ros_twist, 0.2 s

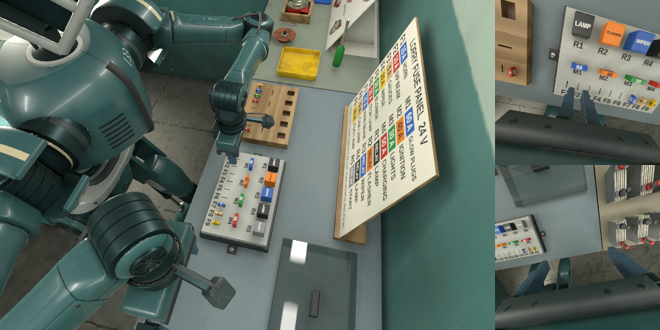R 342 -318 251, 0 0 -100, 0 -100 0, 110. L 328 57 76, 0 -1 -100, -2 -100 1, 14. Base. Camera 473 -401 726, -13 55 -82, 98 21 -2

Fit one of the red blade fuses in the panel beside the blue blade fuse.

right_twist: {linear: {x: 0.000, y: 0.000, z: 0.000}, angular: {x: 0.00, y: 0.00, z: 0.00}}
right_gripper: {position: 0.110}
left_twist: {linear: {x: 0.004, y: 0.231, z: -0.012}, angular: {x: 0.00, y: 0.00, z: 0.00}}
left_gripper: {position: 0.014}
cmd_vel: {linear: {x: 0.000, y: 0.000}, angular: {z: 0.00}}
